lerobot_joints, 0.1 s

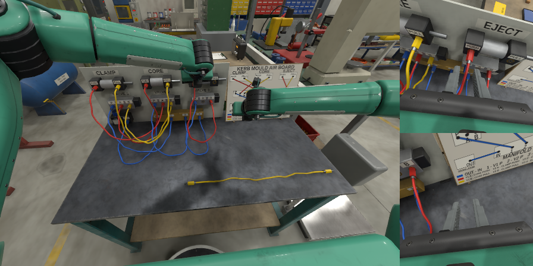R joints 109 50 -113 119 -130 70 -91, 642 -247 977, 69 -11 -71, -15 -99 1, 26. L joints 120 5 -115 83 -104 65 -92, 732 -44 1084, 71 5 -71, 7 -100 0, 26. Torso joints 570. Base. Head -6 44. Camera 137 -9 1365, 71 -7 -70, -10 -100 0
{"right_j1.pos": 109.0, "right_j2.pos": 49.9, "right_j3.pos": -113.4, "right_j4.pos": 119.3, "right_j5.pos": -129.8, "right_j6.pos": 70.4, "right_j7.pos": -91.5, "right_grip.pos": 23, "left_j1.pos": 119.8, "left_j2.pos": 5.4, "left_j3.pos": -115.2, "left_j4.pos": 83.3, "left_j5.pos": -104.3, "left_j6.pos": 65.4, "left_j7.pos": -92.2, "left_grip.pos": 23, "t1.pos": 570.3, "forward.pos": 0.0, "left.pos": 0.0, "turn_left.pos": 0.0, "pan.pos": -5.7, "tilt.pos": 44.0}

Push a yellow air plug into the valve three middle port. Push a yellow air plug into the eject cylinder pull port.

{"right_j1.pos": 108.2, "right_j2.pos": 53.3, "right_j3.pos": -114.2, "right_j4.pos": 122.2, "right_j5.pos": -131.8, "right_j6.pos": 76.1, "right_j7.pos": -85.3, "right_grip.pos": 23, "left_j1.pos": 122.5, "left_j2.pos": 3.8, "left_j3.pos": -115.0, "left_j4.pos": 87.7, "left_j5.pos": -102.3, "left_j6.pos": 73.6, "left_j7.pos": -81.3, "left_grip.pos": 23, "t1.pos": 570.2, "forward.pos": 0.0, "left.pos": 0.0, "turn_left.pos": 0.0, "pan.pos": -5.7, "tilt.pos": 44.0}
